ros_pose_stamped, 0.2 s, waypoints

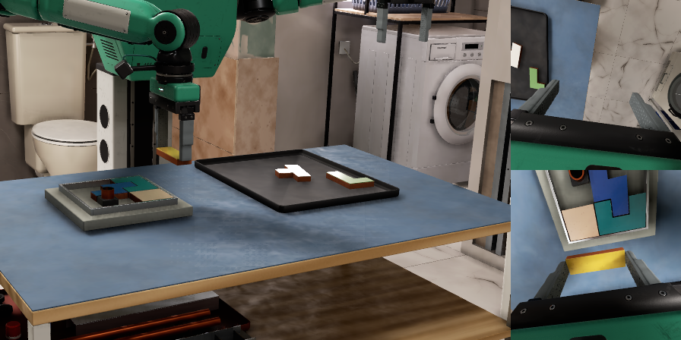R 684 -268 109, 1 0 -100, -100 0 -1, 87. L 567 343 281, 0 0 -100, 0 100 0, 110. Camera 2019 -912 476, -82 50 -26, 51 86 4
right_pose: {position: {x: 0.6844, y: -0.2684, z: 0.1092}, orientation: {x: -0.706, y: 0.709, z: -0.001, w: 0.004}}
right_gripper: {position: 0.0874}
left_pose: {position: {x: 0.5667, y: 0.3429, z: 0.2812}, orientation: {x: 0.000, y: -1.000, z: 0.000, w: 0.001}}
left_gripper: {position: 0.1100}

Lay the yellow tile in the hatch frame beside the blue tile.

right_pose: {position: {x: 0.6751, y: -0.3302, z: 0.1053}, orientation: {x: -0.709, y: 0.706, z: -0.001, w: 0.003}}
right_gripper: {position: 0.0777}
left_pose: {position: {x: 0.5667, y: 0.3425, z: 0.2813}, orientation: {x: 0.000, y: -1.000, z: 0.000, w: 0.001}}
